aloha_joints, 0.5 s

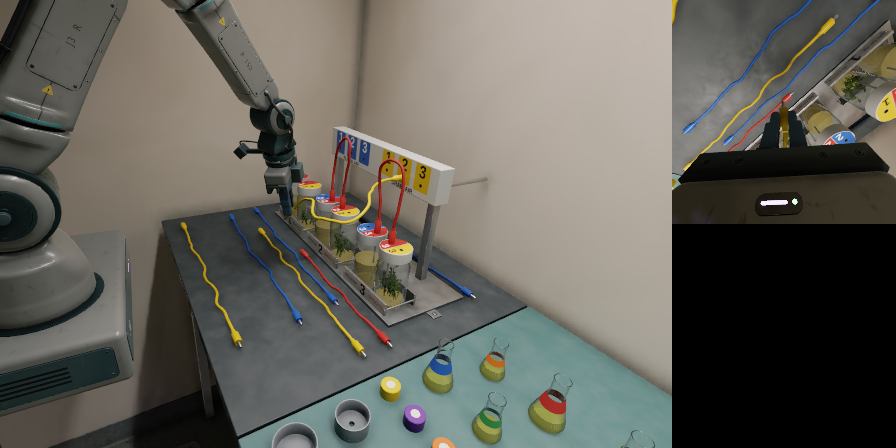R joints -8 24 11 119 -4 25 56, 515 151 148, 20 11 -97, 55 81 20, 11. Torso joints 596. Base. Camera 231 -598 495, 44 79 -43, 89 -46 6
[-0.140, 0.418, 0.188, 2.073, -0.073, 0.434, 0.972, 0.10, 0.596, 0.000, 0.000, 0.000]

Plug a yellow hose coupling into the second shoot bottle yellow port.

[-0.628, 0.393, -0.387, 2.088, -0.711, 0.246, 1.366, 0.00, 0.596, 0.000, 0.000, 0.000]
